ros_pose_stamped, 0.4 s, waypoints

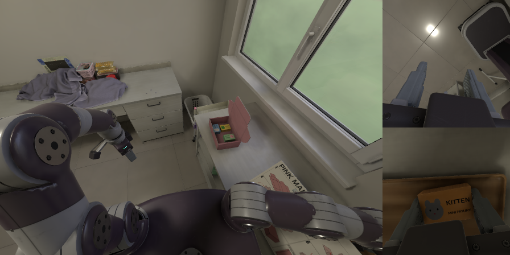R -97 -766 32, 7 -24 -97, -96 -27 0, 73. L 336 225 295, 0 1 -100, -77 -64 -1, 60. Base. Camera 14 -14 840, 62 -9 -78, -14 -99 0
right_pose: {position: {x: -0.0968, y: -0.7662, z: 0.0319}, orientation: {x: 0.790, y: -0.600, z: 0.103, w: 0.077}}
right_gripper: {position: 0.0734}
left_pose: {position: {x: 0.3364, y: 0.2252, z: 0.2951}, orientation: {x: -0.906, y: 0.423, z: 0.000, w: 0.003}}
left_gripper: {position: 0.0596}
base: {forward: 0.0000, left: 0.0000, turn_left: 0.000}

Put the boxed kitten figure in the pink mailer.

right_pose: {position: {x: -0.0638, y: -0.7478, z: 0.1315}, orientation: {x: 0.786, y: -0.605, z: 0.100, w: 0.077}}
right_gripper: {position: 0.0715}
left_pose: {position: {x: 0.3363, y: 0.2257, z: 0.2951}, orientation: {x: -0.906, y: 0.423, z: 0.000, w: 0.004}}
